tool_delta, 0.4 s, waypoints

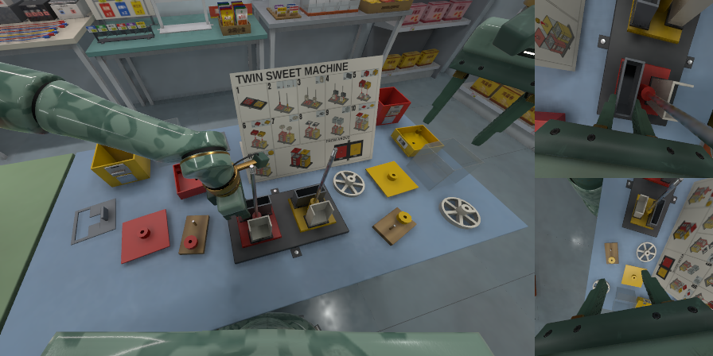R 293 196 244, -1 100 -1, -69 0 72, 60. L -59 437 225, 20 98 5, 25 0 -97, 26. Base. Head 0 54. Camera 497, 0 81 59, 100 0 0

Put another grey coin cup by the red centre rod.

R500500500 L498501498500499500474 B500500500
